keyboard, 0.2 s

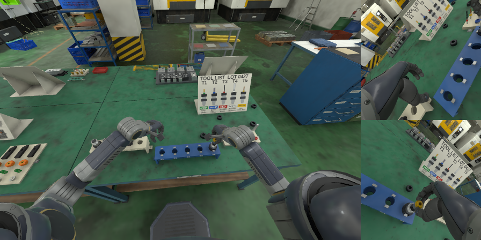R 190 565 336, 0 100 0, -3 0 100, 17, tips 15 31 124, 24 63 126, 6 63 125, -10 43 56, -22 42 51. L -123 557 355, 0 100 1, -36 1 -93, 46, tips 14 -16 124, 24 -77 126, 6 -77 125, -10 -40 66, -21 -39 59. Base. Camera 741, 0 77 64, 100 0 0

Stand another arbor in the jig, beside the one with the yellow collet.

R> x15 L> a52 w2 q9
